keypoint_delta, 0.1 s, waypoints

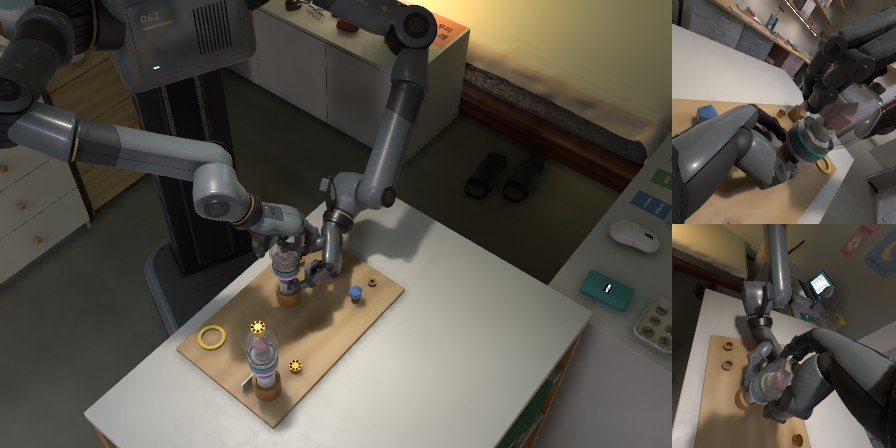R -112 1103 894, 0 100 0, 97 0 24, 70, tips 17 3 124, 28 90 125, 6 90 125, -13 41 67. L -103 1203 898, -86 34 -37, -45 -19 87, 14, tips 17 -25 123, 25 -67 124, 6 -45 63, -14 -43 57. Camera 1279, -1 76 65, 100 1 0

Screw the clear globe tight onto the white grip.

R500500501529500461471500543t500500500i500501500m500501500r500500500 L499499501508504486495499511t509461484i497537481m500500500r500501500
